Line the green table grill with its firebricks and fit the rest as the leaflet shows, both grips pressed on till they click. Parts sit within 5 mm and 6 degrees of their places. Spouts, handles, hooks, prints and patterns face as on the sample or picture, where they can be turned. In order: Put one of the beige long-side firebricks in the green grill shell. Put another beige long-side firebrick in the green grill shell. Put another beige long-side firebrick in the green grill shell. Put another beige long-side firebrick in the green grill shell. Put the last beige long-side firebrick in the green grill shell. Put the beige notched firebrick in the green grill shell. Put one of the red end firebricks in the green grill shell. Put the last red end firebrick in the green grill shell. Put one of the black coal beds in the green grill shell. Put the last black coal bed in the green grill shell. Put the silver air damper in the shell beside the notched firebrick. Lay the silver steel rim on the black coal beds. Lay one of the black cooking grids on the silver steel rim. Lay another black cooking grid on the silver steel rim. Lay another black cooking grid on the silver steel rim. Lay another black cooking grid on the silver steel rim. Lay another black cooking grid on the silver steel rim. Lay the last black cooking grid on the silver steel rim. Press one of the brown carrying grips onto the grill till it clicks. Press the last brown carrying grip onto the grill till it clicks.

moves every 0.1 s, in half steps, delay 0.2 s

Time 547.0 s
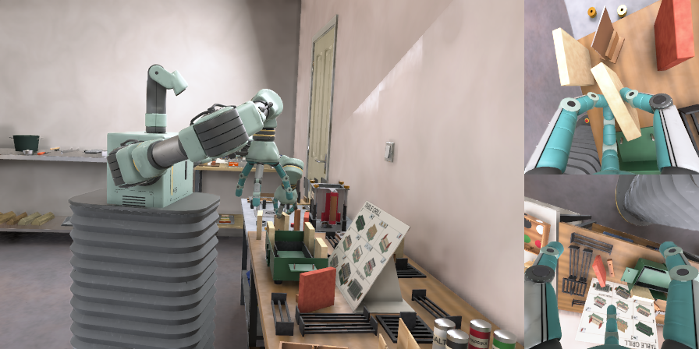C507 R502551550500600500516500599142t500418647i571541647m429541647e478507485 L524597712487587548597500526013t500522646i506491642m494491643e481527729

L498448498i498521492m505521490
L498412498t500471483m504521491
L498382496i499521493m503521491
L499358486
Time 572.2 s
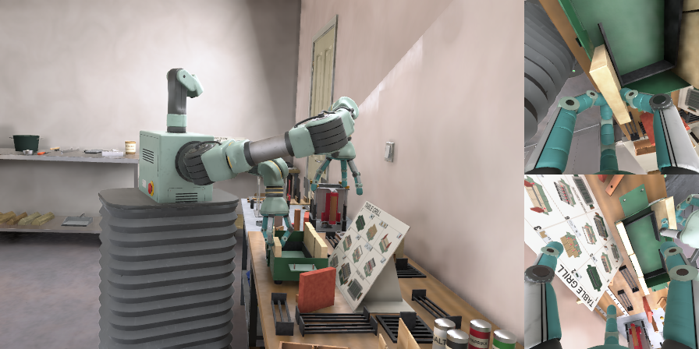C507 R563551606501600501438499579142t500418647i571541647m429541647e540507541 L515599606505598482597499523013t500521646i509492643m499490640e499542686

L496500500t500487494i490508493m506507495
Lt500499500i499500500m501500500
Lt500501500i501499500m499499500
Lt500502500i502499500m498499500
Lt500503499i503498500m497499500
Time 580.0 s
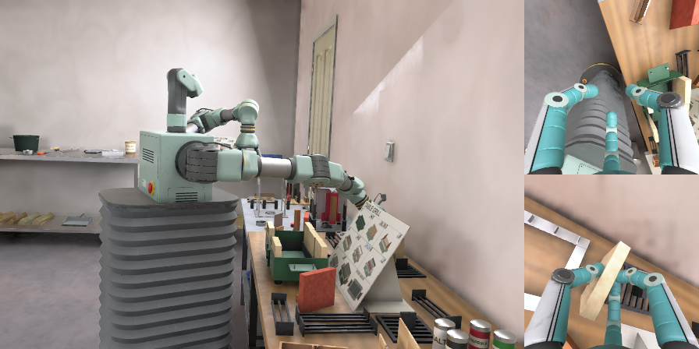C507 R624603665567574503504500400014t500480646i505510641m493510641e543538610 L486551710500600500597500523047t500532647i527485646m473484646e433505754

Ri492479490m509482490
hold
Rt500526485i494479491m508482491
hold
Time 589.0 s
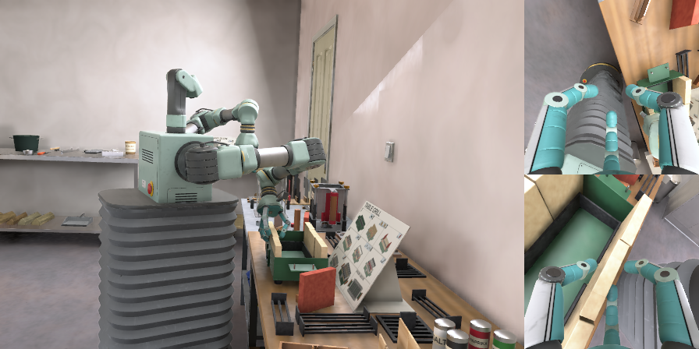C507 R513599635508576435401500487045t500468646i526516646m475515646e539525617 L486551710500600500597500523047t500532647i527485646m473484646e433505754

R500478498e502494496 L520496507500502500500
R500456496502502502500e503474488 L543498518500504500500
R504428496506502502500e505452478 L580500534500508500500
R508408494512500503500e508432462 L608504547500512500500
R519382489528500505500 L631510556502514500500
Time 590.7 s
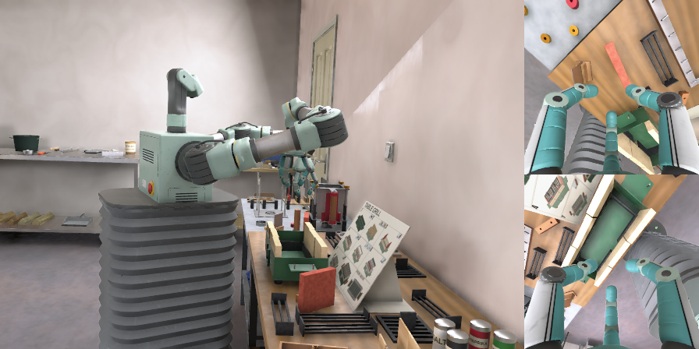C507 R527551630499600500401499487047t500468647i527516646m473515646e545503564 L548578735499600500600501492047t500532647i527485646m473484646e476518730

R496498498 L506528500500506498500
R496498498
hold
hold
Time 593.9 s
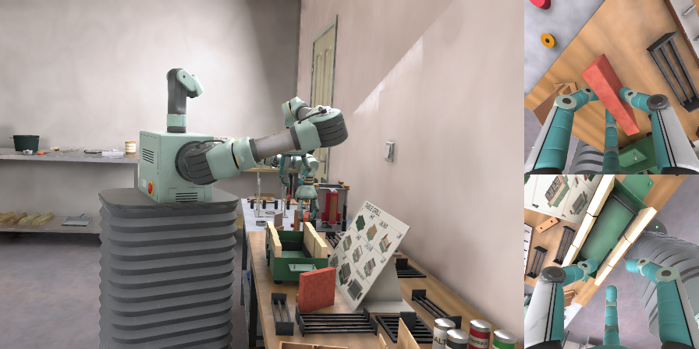C507 R527551631499600500401499487047t500468647i527516646m473515646e545503564 L552605737500600500599500487027t500521648i518488647m482488647e482536725

L494494496t500472484i482518486m518518486
L494482496i489518490m512518490
L494470496t500473485i489519490m511519490
L496460498i490520489m510520489
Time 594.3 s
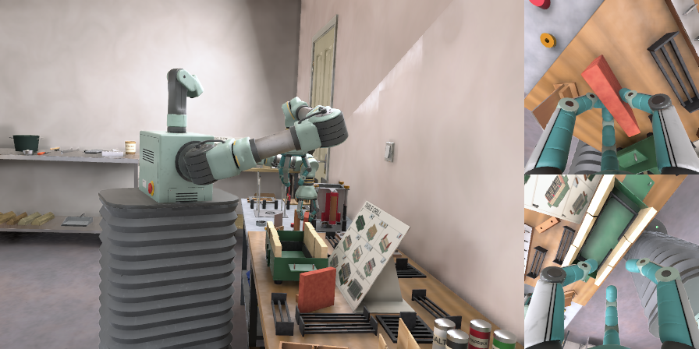C507 R527551631499600500401499487047t500468647i527516646m473515646e545503564 L551606737500600500599500487014t500520646i506490641m494490641e482536726

L496456498
R496498498 L496462498
L494474498t500472484i492520490m509520490
hold
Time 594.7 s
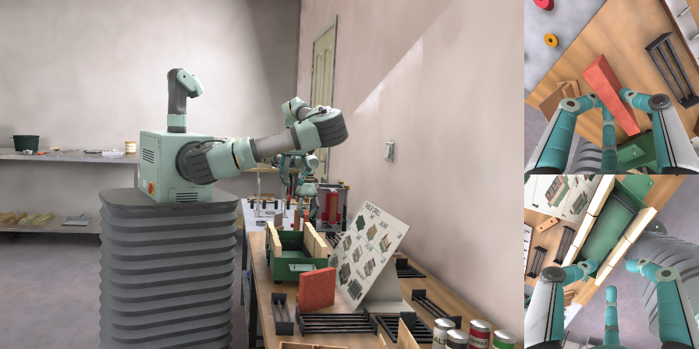C507 R527551631499600500401499487047t500468647i527516646m473515646e545503564 L551602737500600500599500487013t500521647i506490642m494490642e481534726

Li493521490m507521490
hold
Lt500471483i494521490m506521490
L496490498i495521491m505521491
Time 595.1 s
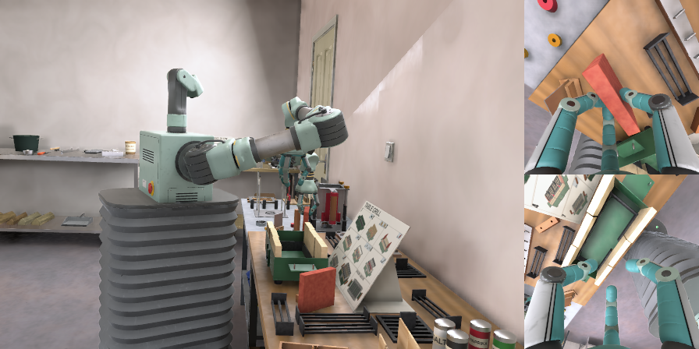C507 R527551631499600500401499487047t500468647i527516646m473515646e545503564 L551599737500600500599500487013t500521647i506491642m494491642e481532726

L496470498
L494446494i496521491m504521491
L491412484500508498500t500470482i497522491m503521491
L484388469500518498500
L475386439498538498500i498522492m502522492
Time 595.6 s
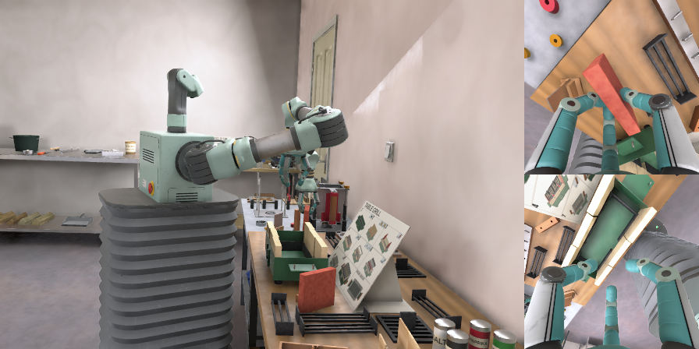C507 R527551631499600500401499487047t500468647i527516646m473515646e545503564 L552597737500600500599500487013t500522647i507491642m494491642e481531726

L463400410498556500500e473444519
L456422388498570500500e475454517
L454438378498578500500e481462511
L452446376498580498500e486462505
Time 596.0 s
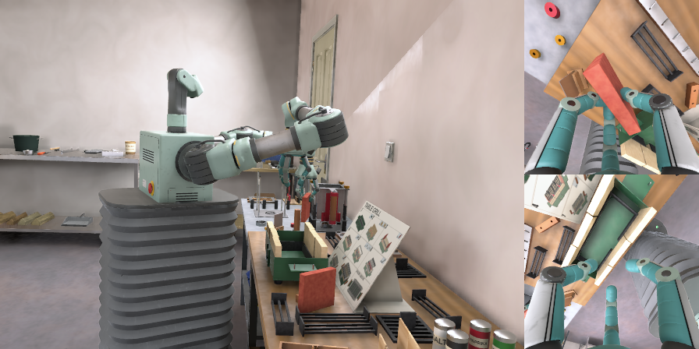C507 R527551631499600500401499487047t500468647i527516646m473515646e545503564 L549581730501600500596499472013t500522647i507492642m493492642e477520730

L452450374498580500500
L452450374496580500500
L452450374496580500500
L452450374496580500500t500468481i498521493
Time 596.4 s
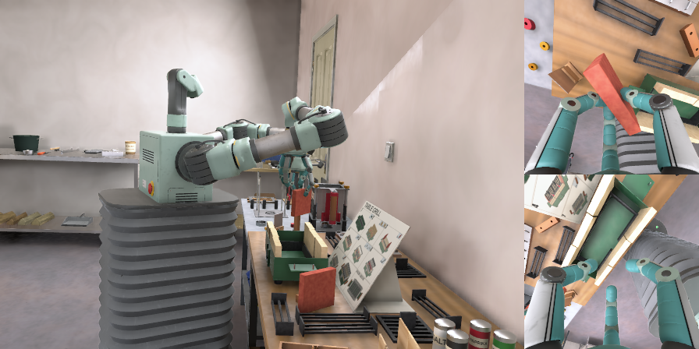C507 R527551631499600500401499487047t500468647i527516646m473515646e545503564 L543573714501600499580499440013t500522647i507492642m493492643e473514732

L452454376498580498500
L454472380498578498500
L459494392498572498500
L468520417498554500500
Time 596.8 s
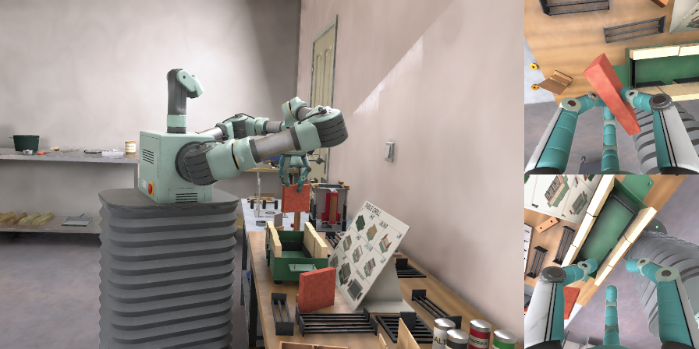C507 R527551631499600500401499487047t500468647i527516646m473515646e545503564 L535566692500600497542497409013t500522647i507492643m493492643e474508729

L479536449498532500500m502521492
L489532477498516500500
L494520492498506500500
hold
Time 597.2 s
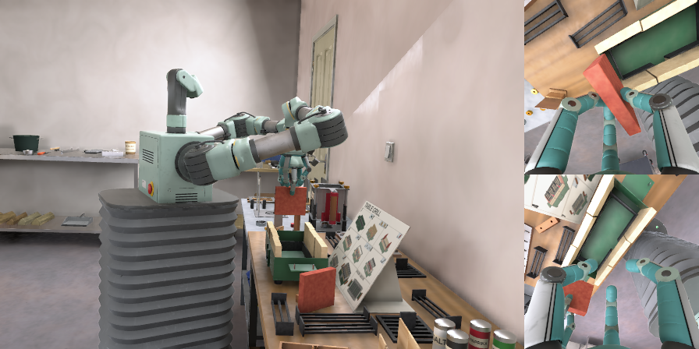C507 R527551630499600500401499487047t500468647i527516646m473515646e545503564 L530567678500600497511497401013t500522647i507492643m493492643e477508726

hold
hold
Lt500468480m501521493
hold
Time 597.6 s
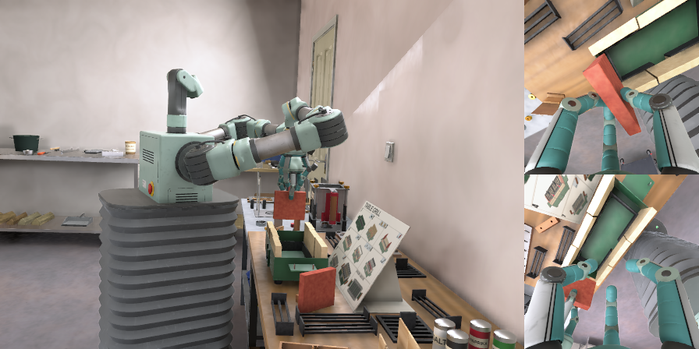C507 R527551631499600500401499487047t500468647i527516646m473515646e545503564 L530571677499600496508496400013t500522647i507492643m493492643e478510726

hold
L498494500
L498494502
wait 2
L498502504502502500500
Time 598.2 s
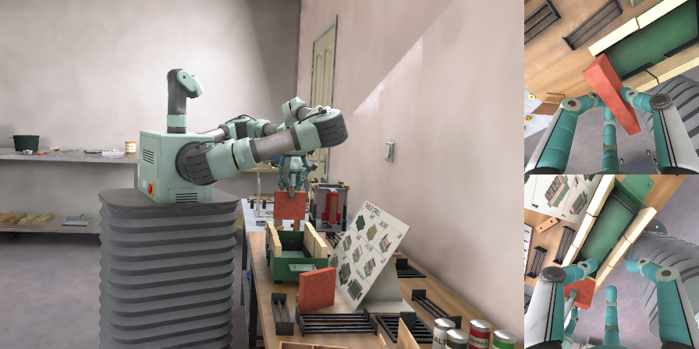C507 R527551630499600500401499487047t500468647i527516646m473515646e545503564 L530571677499600496508496400013t500522647i507492643m493492643e478510726

L496510506504502500500
L496520506
L496524502502502500500
L498518502
L498510500
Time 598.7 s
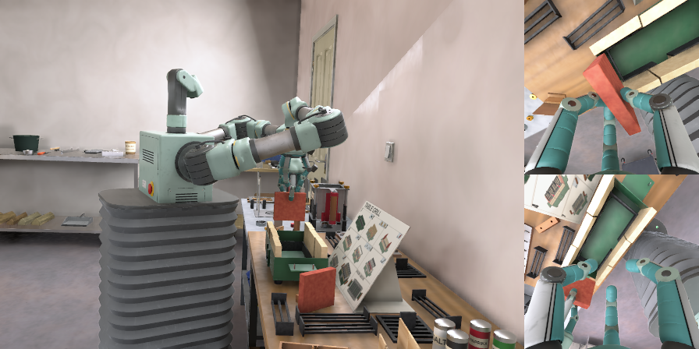C507 R527551630499600500401499487047t500468647i527516646m473515646e545503564 L530572677499600498508498400013t500522647i507492643m493492643e478510726

hold
hold
hold
L496494500
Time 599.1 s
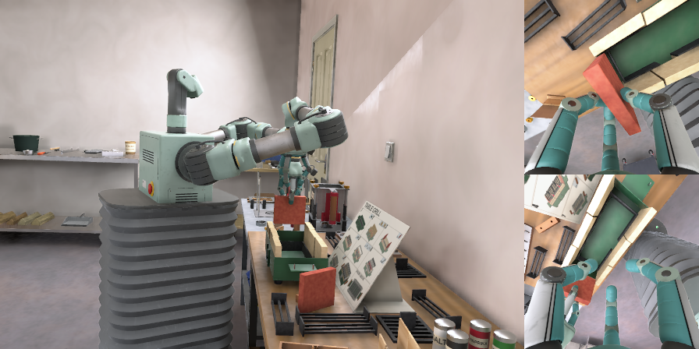C507 R527551631499600500401499487047t500468647i527516646m473515646e545503564 L530575678499600498507498400013t500522647i507492643m493492643e478512726

L496496500
L496512500
L496530500502500498500
L496550500
L496558500
L496560502
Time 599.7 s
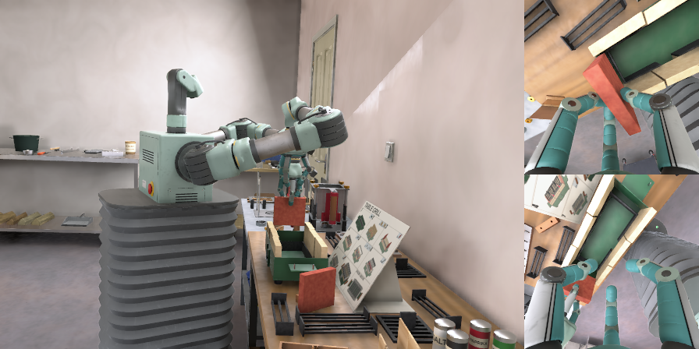C507 R527551630499600500401499487047t500468647i527516646m473515646e545503564 L530577678499600498507498400013t500522647i507492643m493492643e478513726

L496560502
L496558502
L496556500t500471485i482514484m518514484
L496552500
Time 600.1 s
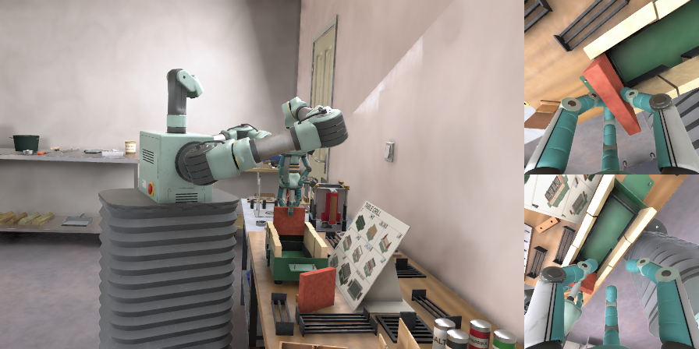C507 R527551630499600500401499487047t500468647i527516646m473515646e545503564 L530587678500600499507499400013t500522647i507492643m493492643e479519727

L496548500
L496540500
L496530502i484517485m517517485
L498518500
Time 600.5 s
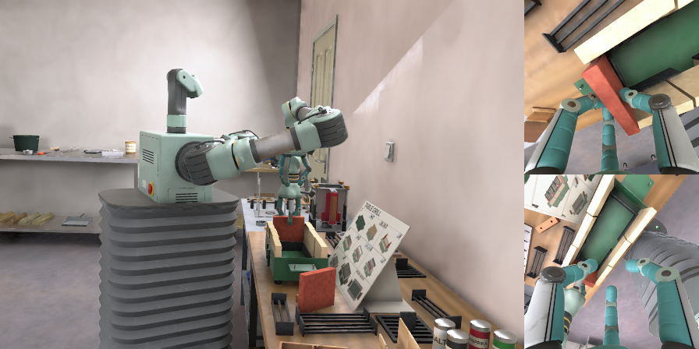C507 R527551630499600500401499487047t500468647i527516646m473515646e545503564 L530596678500600499507499400013t500521647i506490642m494490642e480525727

hold
hold
hold
L496498500t500479490i487512489m513512489
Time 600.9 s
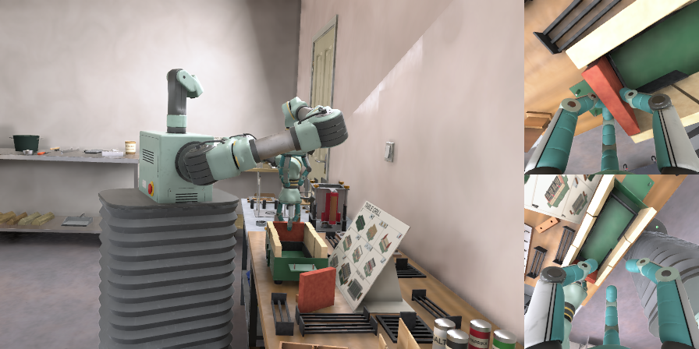C507 R527551630499600500401499487047t500468647i527516646m473515646e545503564 L530601678500600499507499400013t500521647i506491642m494491642e480528727

Lt500493497i496505497m505505497
Lt500501500i501500500m499500500
Lt500502500i502499500m498499500
Lt500503500i502499500m497499500
Lt500503499i503498500m496498500
Lt500510499i516494502m484494502
Lt500508499i518495503m483495503
Lt500504500i515497503m486497503
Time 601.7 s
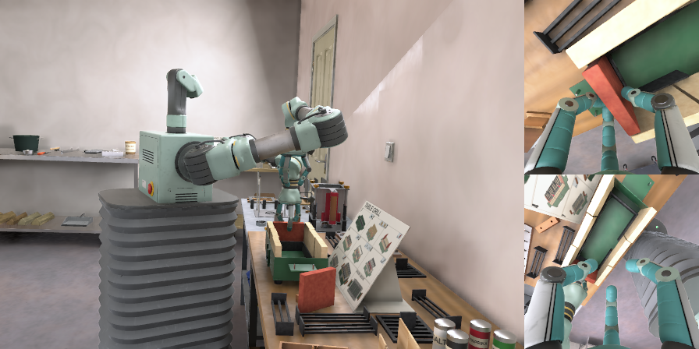C507 R527551630499600500401499487047t500468647i527516646m473515646e545503564 L530601678500600499507499400020t500525647i508489643m491489643e480528727

hold
Lm496500501
Li502500501
hold
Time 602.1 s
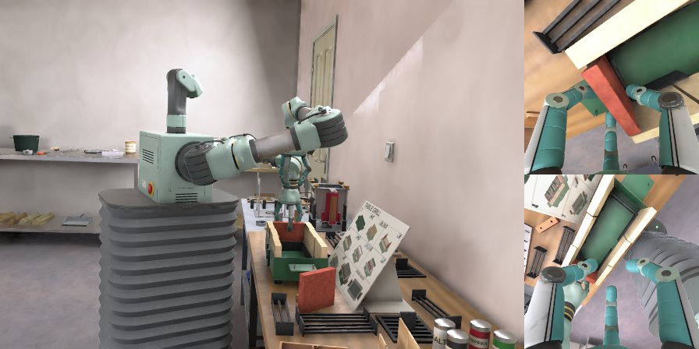C507 R527551630499600500401499487047t500468647i527516646m473515646e545503564 L530601678500600499507499400045t500532646i525484646m475484646e480528727

hold
R501504486500490502500 L498476500
R505512470502478506500 L496450502
R511522443505460512500 L492422508
R516532421507444516500 L485404519e481448515
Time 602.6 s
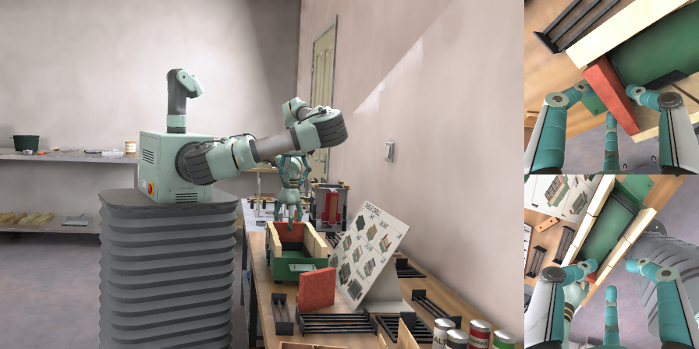C507 R527551630499600500401499485047t500468647i527516646m473515646e545503563 L530600678500600499507499400047t500532646i527484647m473484646e480528727

R519538405509434520500 L464392544502500500500
R521542397509428520500 L443386571
R521544395511424521500 L427392596
R521544395509422522500 L417404606
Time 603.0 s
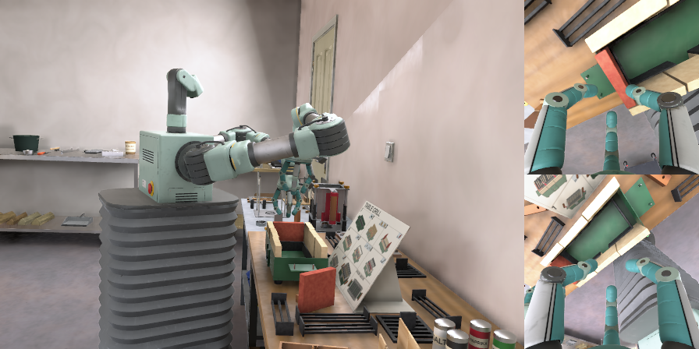C507 R530557618490599503410492458047t500468647i527516646m473515646e544508551 L527586682500600499507499400047t500532646i527484647m473484646e477520729

R521544397509422522500 L425424596
R523544395509422522500 L438444577502500502500
R523544395511422521500 L460466548
R525544393511422521500
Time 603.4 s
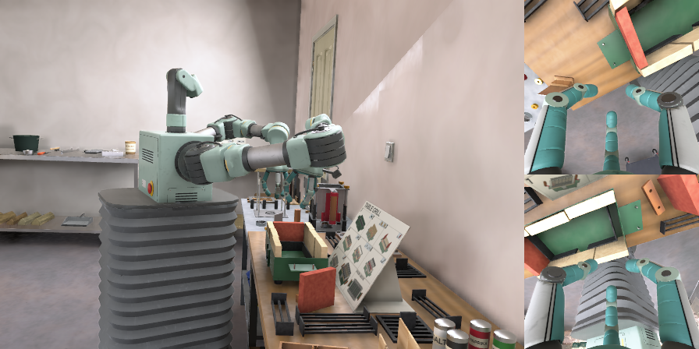C507 R532563604479598501432486428047t500468647i527516646m473515646e539515534 L517573695501600499507499400047t500532646i527484647m473484646e462510741

R525544393511422521500
R523544393509422522500
R521544395509422520500
R521544397509420520500
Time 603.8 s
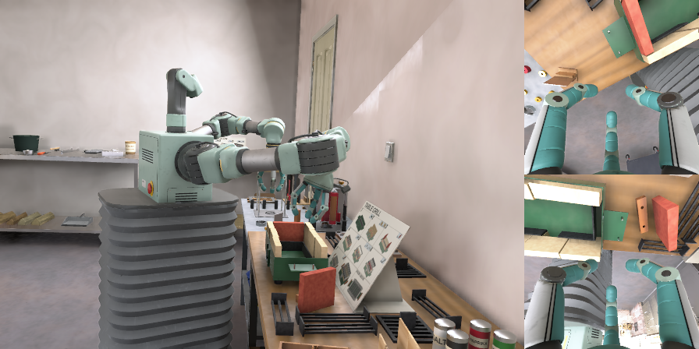C507 R537571585467594495473485405047t500468647i527516646m473515646e534519523 L512569701500600500507500400047t500532646i527484647m473484646e456507744

R521544397511420521500
R521544397509420522500
R519542399509424522500
R517540405509428520500
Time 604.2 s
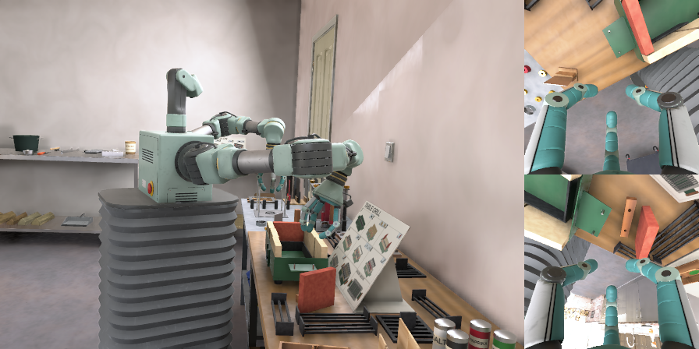C507 R540578568460591485515490402047t500468647i527516646m473515646e529521517 L512569701500600501507501400047t500532646i527484647m473484646e456507744

R514532419507440516500
R511524437505452512500
R506512462502470508500
hold
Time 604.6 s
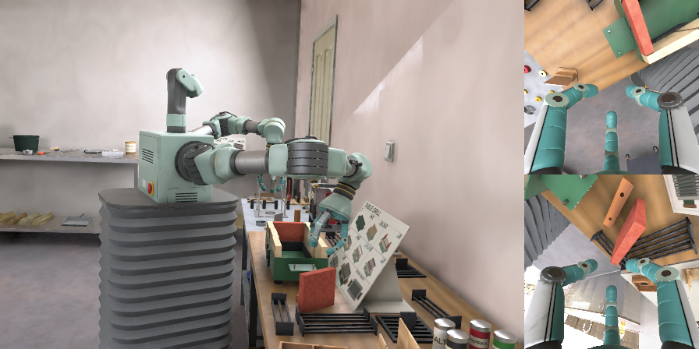C507 R543584555459588475547497412047t500468647i527516646m473515646e526521513 L513569701500600501507501400047t500532646i527484647m473484646e456507744

hold
R498498498500498500500
hold
hold
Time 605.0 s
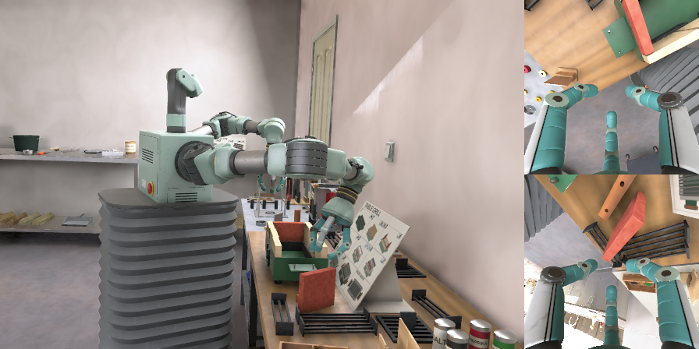C507 R544586550459586471558500419047t500468647i527516646m473515646e526521512 L512569701500600501507501400047t500532646i527484647m473484646e456507744

R498516502
R500534502
R500554504
R500562502
R500562502
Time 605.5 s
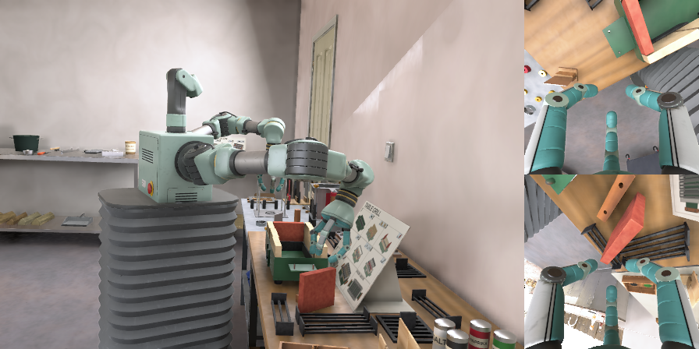C507 R544589550459586471558500419047t500468647i527516646m473515646e526522512 L512569701500600501507501400047t500532646i527484647m473484646e456507744

R498558502
R498550502
R496540500
R496524500
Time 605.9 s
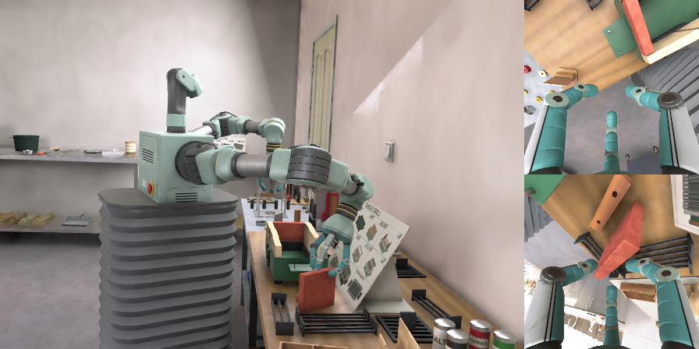C507 R545599550459586471558500419047t500468647i527516646m473515646e528526514 L513569701500600501507501400047t500532646i527484647m473484646e456507744

R498512500
hold
Rt500504500i497498500m503499500
Rt500512500i490494500m509495500
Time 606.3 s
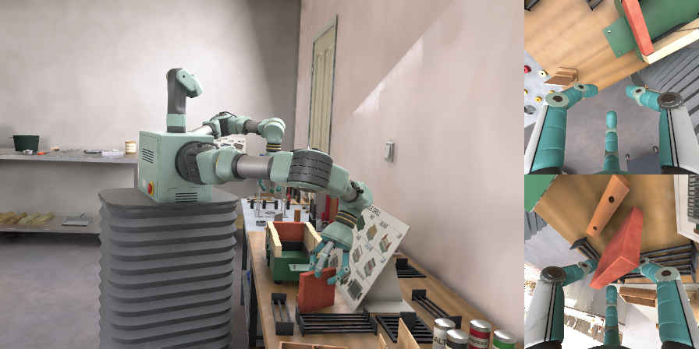C507 R545604550459586471558500419047t500468647i527516646m473515646e529528514 L512569701500600501507501400047t500532646i527484647m473484646e456507744

Rt500512500m509495500
Rt500512500i490494500m509494500
R496496500t500501500i498499500m502498500
Rt500509495i489493494m510493494
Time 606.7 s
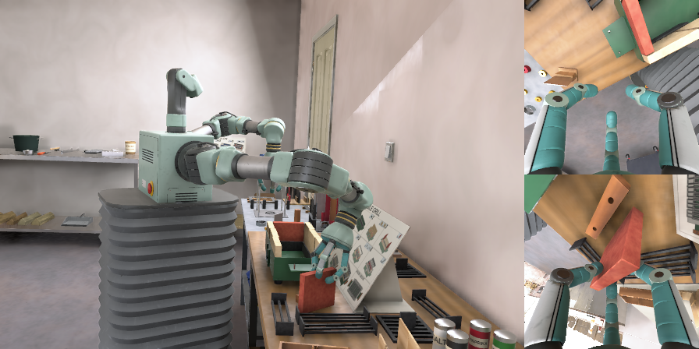C507 R545604550459586471558500419030t500478647i520512647m480512646e529528514 L512569701500600501507501400047t500532646i527484647m473484646e456507744

Rt500519489i479486485m521486486
Rt500525485i474482480m527483480
R498494502t500525485i481484485m520484485
R498484502t500528484i488483490m512483490
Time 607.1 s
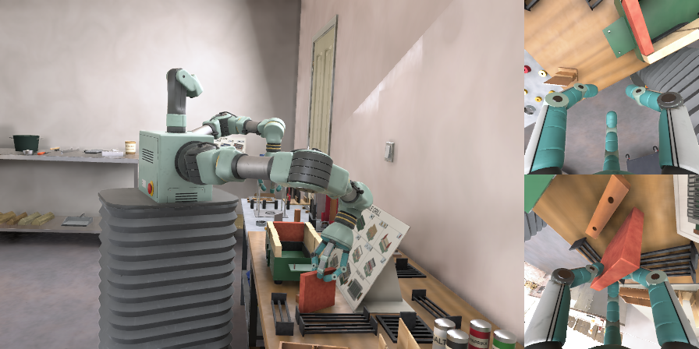C507 R545604550459586471558500419017t500479646i509510642m490510642e529528514 L513569701500600501507501400047t500532646i527484647m473484646e456507744

R498472502t500526485i489482490m509482491
R498460502t500526486i489481490m509481491
R496456502
R496462502i491481489m508481490
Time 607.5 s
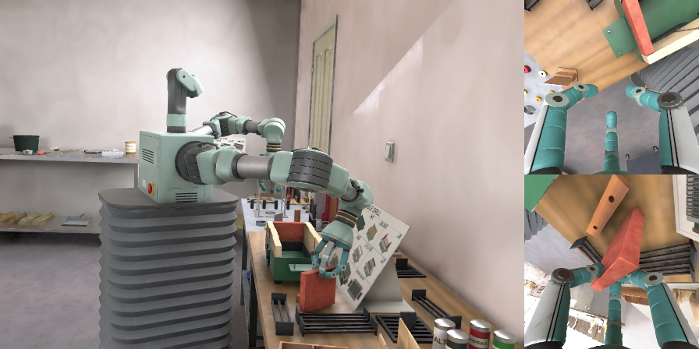C507 R545602550459587471558500419013t500479646i507510642m494510641e528528514 L513569701500600501507501400047t500532646i527484647m473484646e456507744

hold
Rt500528484i492481490m507481490
R498492500i493480490m506480491
hold
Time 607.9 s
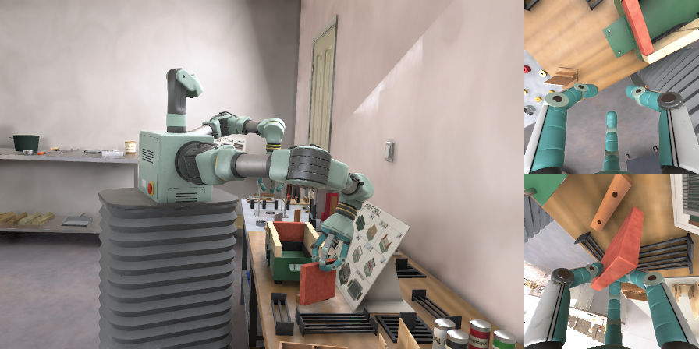C507 R545597550459587471558500419013t500479646i506509642m494509642e528526514 L512569701500600501507501400047t500532646i527484647m473484646e456507744

Ri494480491m505480491
hold
Ri495480492m503479492
hold
R496494502t500529483i497479492m502479492
hold
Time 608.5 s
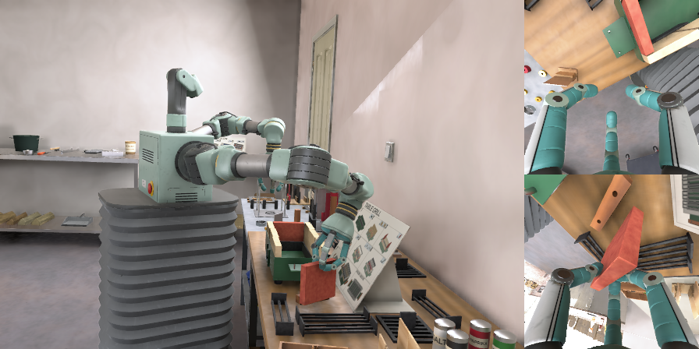C507 R545597550459587471558500419013t500479647i507509642m494509642e528526513 L513569701500600501507501400047t500532646i527484647m473484646e456507744

Ri498479493m501479493
hold
hold
R498472502
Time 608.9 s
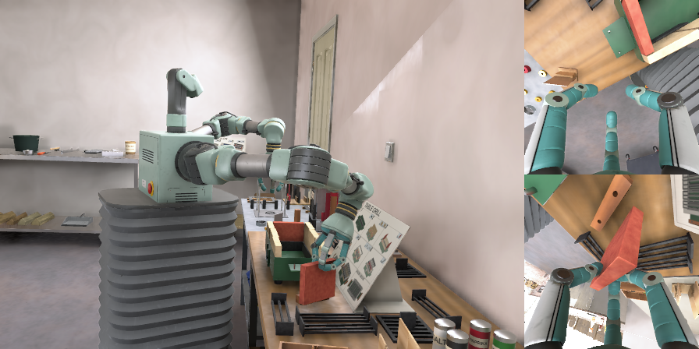C507 R545597550459587471558500419013t500478647i507508642m493508642e528526513 L513569701500600501507501400047t500532646i527484647m473484646e456507744

R498448504
R495412512500504498500
R491390528500510498500
R485382559502520500500t500530482i498479492
